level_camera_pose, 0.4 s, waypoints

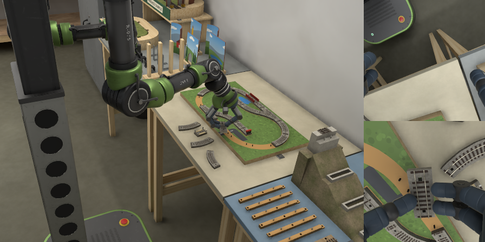R 180 754 1104, 2 100 -1, -100 2 -1, 16, tips 0 -17 129, 12 16 131, -12 16 130. L -182 688 1372, 0 100 0, 8 0 100, 116, tips 0 67 145, 12 -66 146, -12 -66 146. Base. Camera 1663, 2 55 83, 100 -4 0
R545689526502600499400502499016t500500500i500500500m500500500 L455672593500600500508500600116t500500500i500500500m500500500 B500500500

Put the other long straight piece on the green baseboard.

R544693543502600501409502459001t500507496i500494497m500495498 L455672593500600500508500600115m500499500 B501500500
